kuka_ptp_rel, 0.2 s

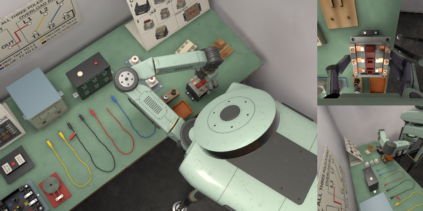R joints 0 106 80 134 72 86 -25, 343 -315 82, 0 -1 -100, -94 33 -1, 100. Torso joints 618. Base. Camera 180 390 1623, 17 -30 -94, -84 -54 2

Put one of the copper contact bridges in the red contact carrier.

PTP_REL {A1 1.18, A2 1.38, A3 -2.11, A4 -3.38, A5 -2.57, A6 1.69, A7 1.01}
GRIP(59.6)
